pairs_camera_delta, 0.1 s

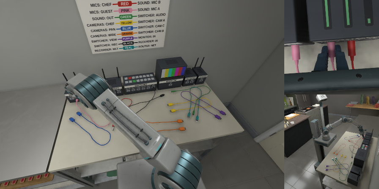R -399 24 904, -8 29 95, 98 -15 13, 14. Base. Camera 737, 0 -67 -74

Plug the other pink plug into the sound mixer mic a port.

position x=+1 y=+0 z=+0 grip=+10
